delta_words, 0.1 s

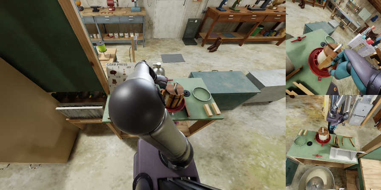R 119 512 445, 8 100 6, 98 -9 20, 6, tips 15 32 124, 16 62 125, 6 43 74, -10 40 66, -22 39 60. Base. Camera 772, 0 81 59, 100 0 0

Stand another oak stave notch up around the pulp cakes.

R left 21 down 10 near 6 ccw 5 open 2t500500501i499502500m500500500r500500500l500500500 B500500500
